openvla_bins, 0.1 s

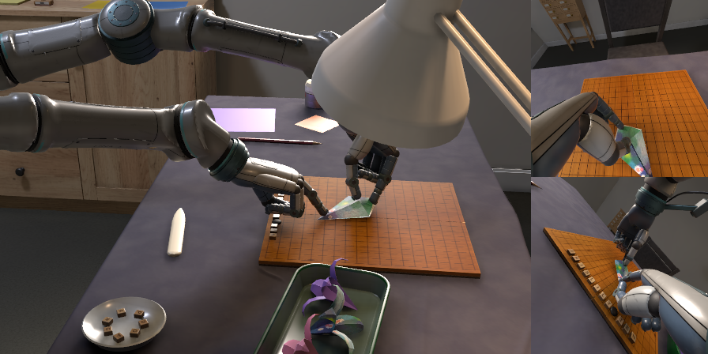R 33 76 1051, 22 91 36, 96 -27 10, 0, tips 33 78 94, 29 111 116, 5 29 74, -8 26 69, -19 29 64. L 160 28 1092, -22 97 -4, -90 -22 -38, 4, tips 15 -31 121, 16 -63 122, 6 -36 86, -9 -31 78, -18 -32 69. Camera 1255, 0 -91 -42

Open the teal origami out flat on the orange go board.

128 128 128 128 128 128 0 128 128 128 128 128 128 128 128 128 128 128 128 128 128 128 128 128 128 128 128 128 0 128 124 127 129 132 127 128 129 127 128 128 128 129 128 127
